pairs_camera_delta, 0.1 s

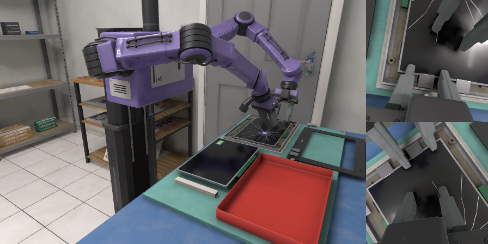R 354 -2 1046, 41 74 54, 53 29 -80, 38. L 419 -16 1092, -23 97 -1, -83 -19 52, 38. Base. Camera 400, -1 -94 -35

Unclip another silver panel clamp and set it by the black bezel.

R: position x=-1 y=+3 z=+1 rotation rx=-0.3 ry=-0.3 rz=+0.1 grip=+1 | L: position x=-2 y=+0 z=+0
